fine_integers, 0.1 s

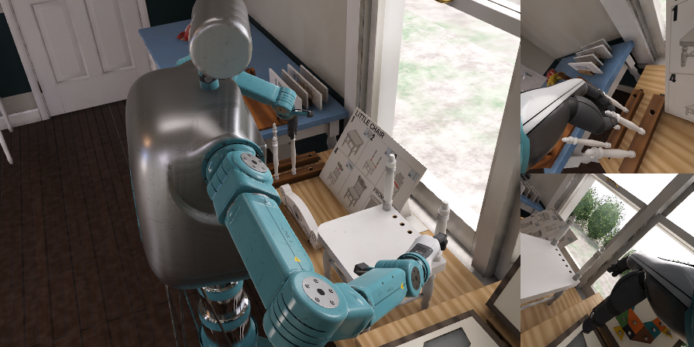R 416 -300 362, 34 25 -91, 73 54 42, 96, tips 15 -12 123, 21 106 124, 4 106 125. L 378 550 203, 0 0 -100, -34 -94 0, 6, tips 16 -38 124, 24 -61 125, 6 -56 124. Base. Camera -70 -994 1216, 16 79 -59, 97 -25 -7
41558,-29965,36246,13060,25755,5706,9600,1504,-1202,12307,2118,10564,12425,407,10633,12533,37818,55020,20297,-30932,5486,1,569,1558,-3797,12376,2376,-6148,12526,552,-5584,12419,0,0,0

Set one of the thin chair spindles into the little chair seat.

41561,-29982,36259,13059,25755,5707,9600,1500,-1198,12309,2123,10560,12426,403,10630,12534,37835,55043,22854,-30926,5484,0,0,1726,-5411,11771,2192,-5147,12213,542,-5007,12140,-6,11,0
